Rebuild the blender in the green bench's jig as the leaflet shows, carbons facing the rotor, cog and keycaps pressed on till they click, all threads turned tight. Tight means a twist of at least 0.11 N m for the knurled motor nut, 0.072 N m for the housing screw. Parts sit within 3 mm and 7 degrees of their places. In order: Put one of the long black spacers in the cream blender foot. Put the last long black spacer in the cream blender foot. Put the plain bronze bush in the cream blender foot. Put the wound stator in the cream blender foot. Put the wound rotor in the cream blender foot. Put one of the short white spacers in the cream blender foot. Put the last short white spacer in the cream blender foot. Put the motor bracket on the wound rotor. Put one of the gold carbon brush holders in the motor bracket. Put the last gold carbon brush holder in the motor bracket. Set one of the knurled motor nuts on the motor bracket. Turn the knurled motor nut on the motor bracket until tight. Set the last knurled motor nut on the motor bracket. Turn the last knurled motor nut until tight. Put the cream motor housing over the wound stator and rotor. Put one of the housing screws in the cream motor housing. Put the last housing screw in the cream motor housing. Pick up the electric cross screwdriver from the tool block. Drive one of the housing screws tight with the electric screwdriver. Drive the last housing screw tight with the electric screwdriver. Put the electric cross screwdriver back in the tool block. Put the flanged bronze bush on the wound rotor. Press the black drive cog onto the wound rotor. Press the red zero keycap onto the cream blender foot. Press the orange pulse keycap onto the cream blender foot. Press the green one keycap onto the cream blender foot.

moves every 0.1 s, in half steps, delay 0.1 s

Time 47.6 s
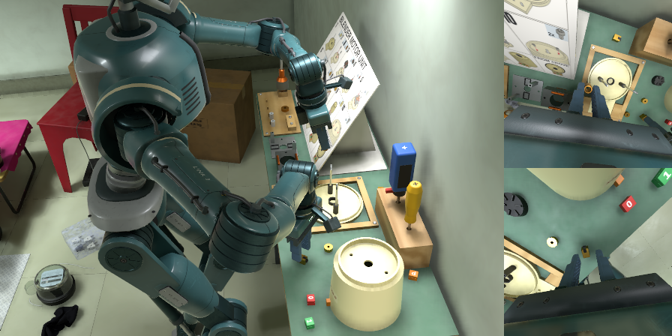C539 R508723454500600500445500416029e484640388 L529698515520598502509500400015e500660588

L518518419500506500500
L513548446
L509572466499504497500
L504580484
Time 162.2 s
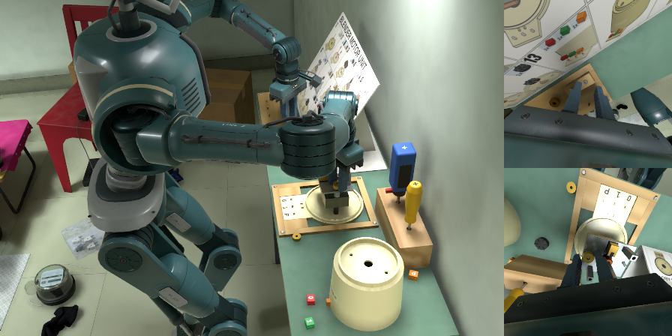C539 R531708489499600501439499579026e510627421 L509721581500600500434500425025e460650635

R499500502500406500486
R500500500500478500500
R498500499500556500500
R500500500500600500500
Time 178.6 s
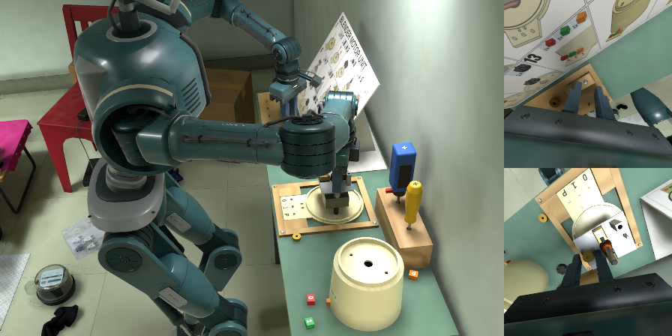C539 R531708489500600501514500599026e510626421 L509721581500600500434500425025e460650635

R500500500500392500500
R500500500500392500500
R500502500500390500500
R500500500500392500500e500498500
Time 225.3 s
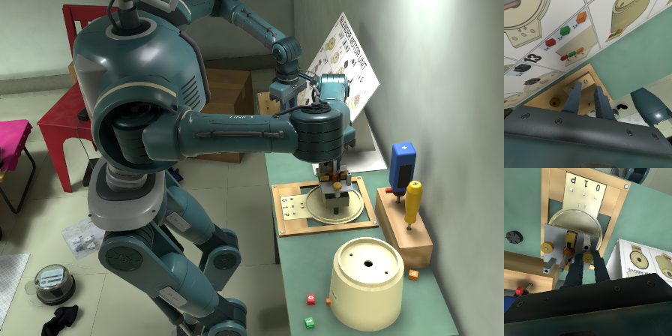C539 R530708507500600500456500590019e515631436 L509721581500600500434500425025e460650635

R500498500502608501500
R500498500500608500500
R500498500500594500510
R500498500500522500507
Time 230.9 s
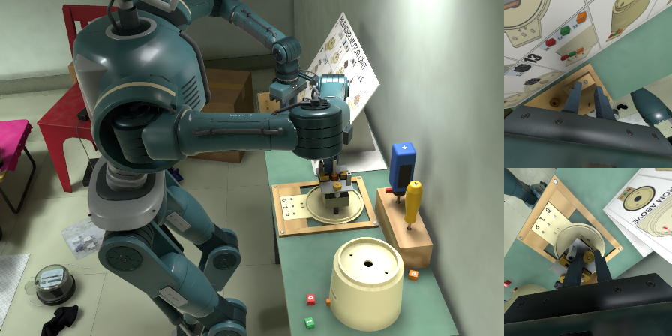C539 R530708507500600501541499591027e515630436 L509721581500600500434500425025e460650635

R502500501500392500500
R499500502500392500500
R500500500498394499500
R500500500498392499500e500496500
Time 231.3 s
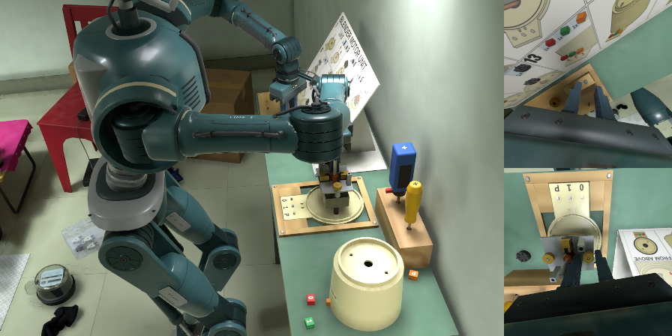C539 R530708507500600501465499594026e515631436 L509721581500600500434500425025e460650635

R500502500500390500500
R500502500500390500500
R500502500500406500486
R500500500500478500500
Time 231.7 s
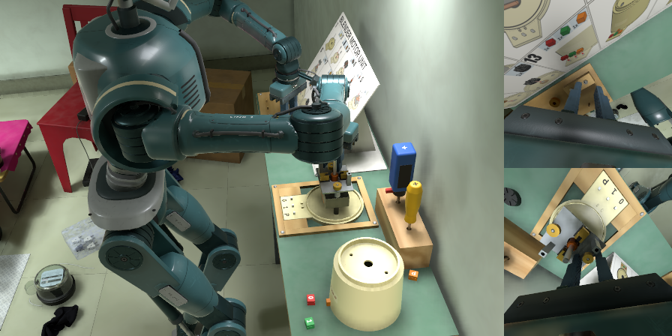C539 R530708507500600501410499543026e515631436 L509721581500600500434500425025e460649635

R500500500500558500500
R500500500500600500500e500492504
R500500500500608500500
R500500500502608501500
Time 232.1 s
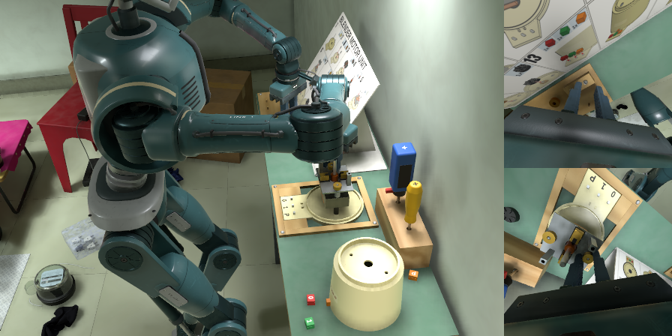C539 R530708507500600501432500574019e515631436 L509721581500600500434500425025e460650635

R500500500502610501490
R500498500502610501500
R501500498500608500500
R501498498500608500500
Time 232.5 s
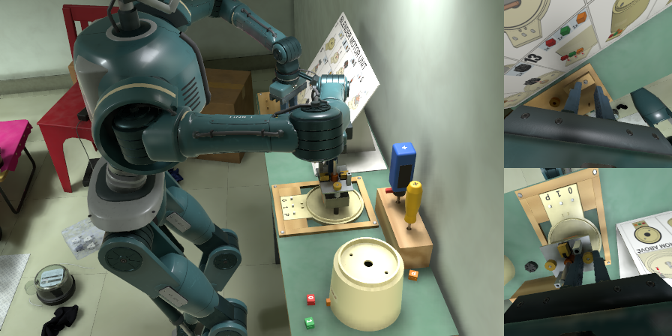C539 R530708507500600501513499599019e515631436 L509721581500600500434500425025e460650635

R501498498500596500510
R501498498500522500507e500494500
R500500500500442500500
R500502500500400500500
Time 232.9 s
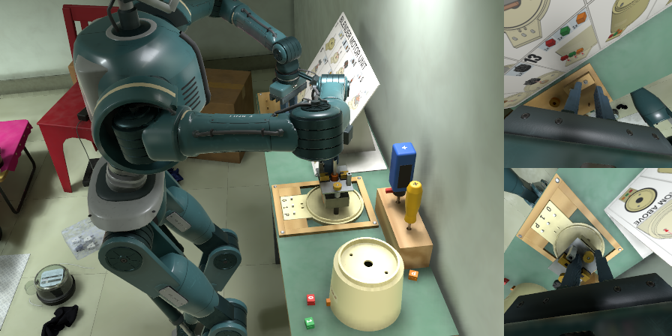C539 R530708507500600501540499591026e515630436 L509721581500600500434500425025e460650635

R500502500500392500500
R500500500500390500500
R500500500498392499500
R500500500498392499500
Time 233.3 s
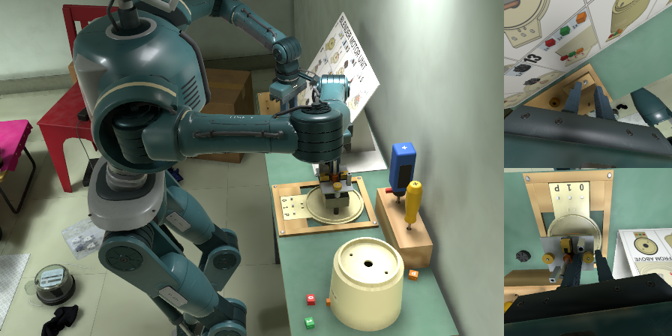C539 R530708507500600501465499594026e515631436 L509721581500600500434500425025e460650635

R500500500500390500500e500498500
R500500500500392500500
R500500500500406500486
R500502500500478500500
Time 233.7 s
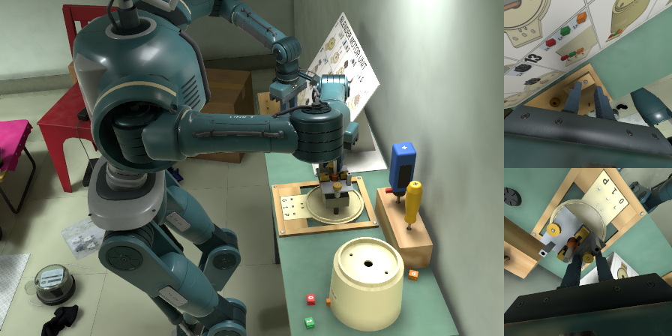C539 R530708507500600501410500543026e515631436 L509721581500600500434500425025e460649635

R500500500500558500500
R500500500500600500500
R500500500500608500500e500492504
R500500500502608501500
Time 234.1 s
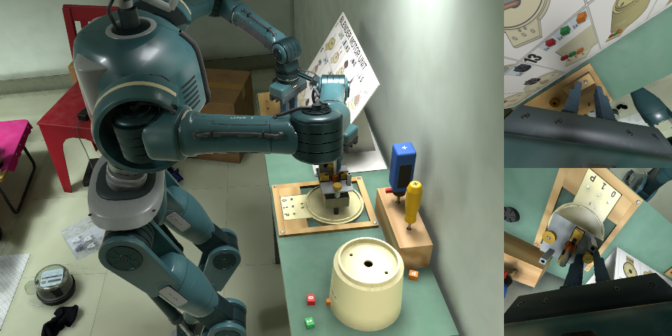C539 R530708507500600501440500580019e515631436 L509721581500600500434500425025e460650635

R500500500502608501490
R500500500502610501500
R500500500500608500500
R501500498500608500500
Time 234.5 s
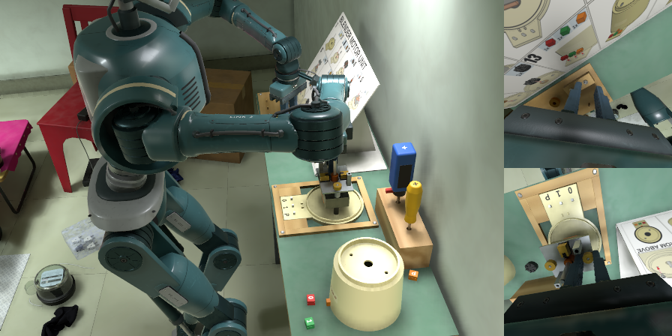C539 R530708507500600501504499600019e515631436 L509721581500600500434500425025e460650635

R501500498502594501510
R501500498500522500507e499494497
R501500498500442500500
R500500500498400499500
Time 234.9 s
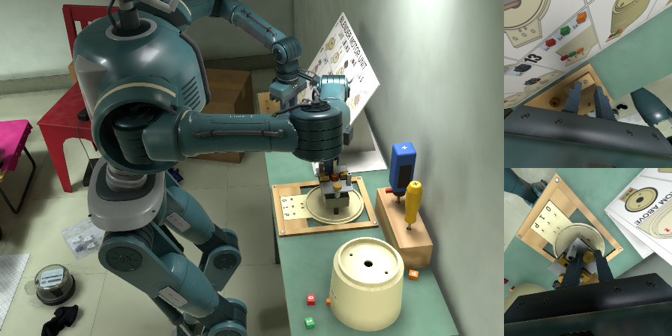C539 R530708507500600501541499591026e515630436 L509721581500600500434500425025e460650635

R500500500498392499500
R500500500500390500500
R500500500500392500500
R500502500500392500500e500500500
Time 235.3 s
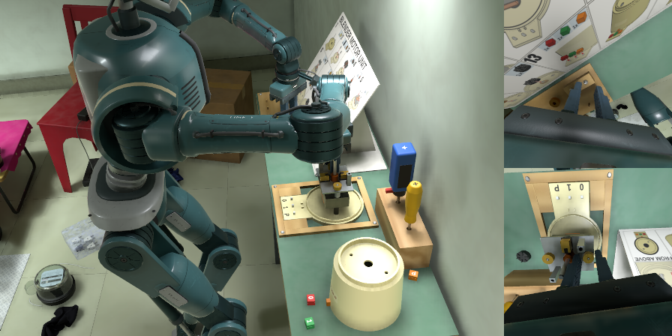C539 R530708507500600501456499590026e515631436 L509721581500600500434500425025e460650635

R497500501498392499500
R500500500498392499500
R500500500500406500486
R500502500500478500500
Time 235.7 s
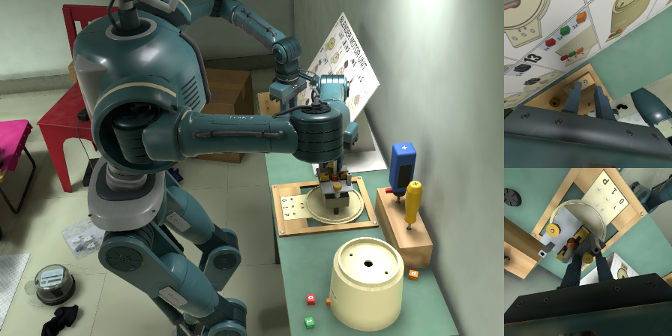C539 R530708507500600501410500543026e515631436 L509721581500600500434500425025e460650635

R500500500500556500500
R500500500502600501500e500494500
R500500500502608501500
R500500500500608500500
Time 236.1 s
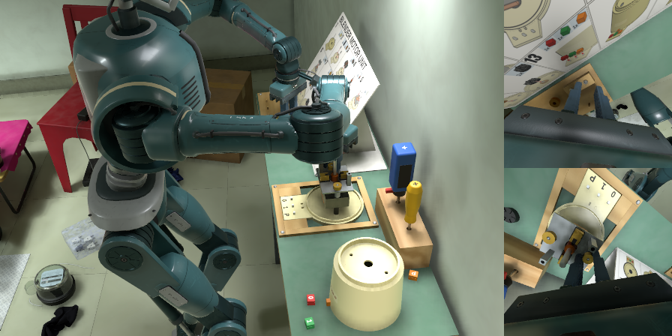C539 R530708507500600501440499580019e515631436 L509721581500600500434500425025e460649635

R500500500500608500490
R501500498500610500500
R501500498502610501500e500494504
R501500498502610501500
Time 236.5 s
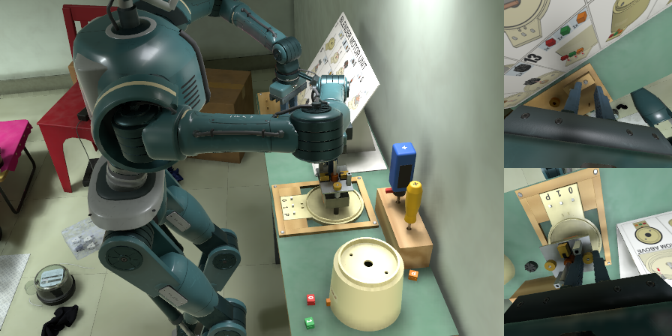C539 R530708507500600501514499599018e515631436 L509721581500600500434500425025e460650635

R501500498500594500510
R501500498500522500507
R502500496500442500500
R498500499500400500500
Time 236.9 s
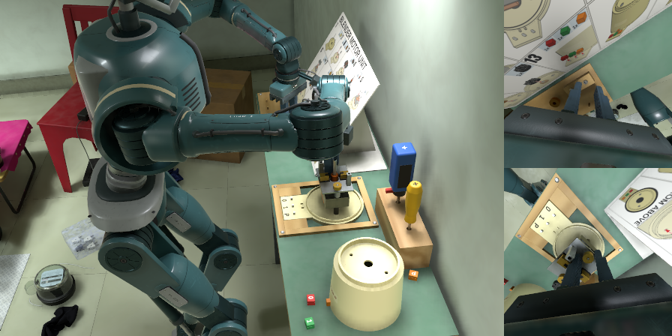C539 R530708507500600501540499592025e515630436 L509721581500600500434500425025e460650635

R500500500498392499500
R500500500498392499500
R500500500500392500500e501498503
R500500500500392500500
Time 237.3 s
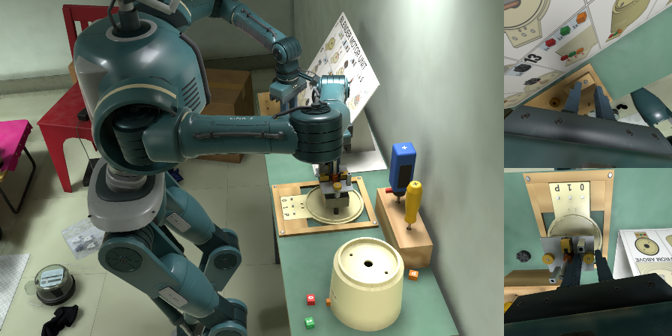C539 R530708507500600500465499594025e515631436 L509721581500600500434500425025e460650635

R500500500500392500500
R500502500500390500500
R500500500500406500486
R500500500500478500500
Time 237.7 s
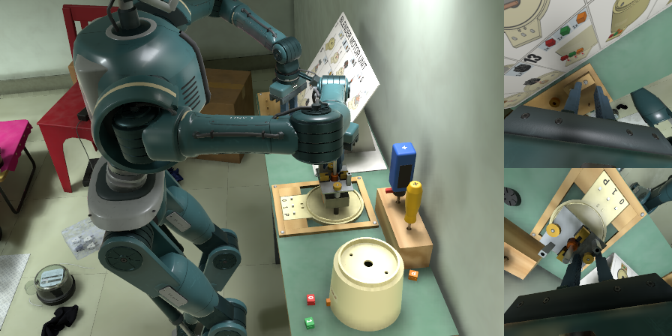C539 R530708507500600501409499542025e515632436 L509721581500600500434500425025e460650635

R500500500500558500500
R500500500500600500500e500490504
R500500500500608500500
R500500500500608500491
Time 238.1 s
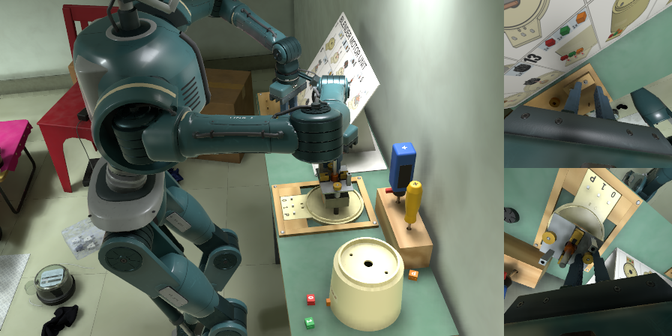C539 R530708507500600501432499573019e515631436 L509721581500600500434500425025e460650635

R501500498500610500500
R501500498501610498500
R501500498501608498500
R501500498502610501500
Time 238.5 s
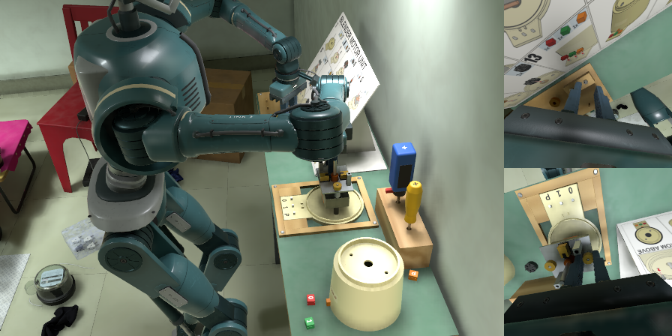C539 R530708507500600501504499600019e515630436 L509721581500600500434500425025e460650635

R501500498502602501500
R501500498500566500500
R502500496500526500500
hold
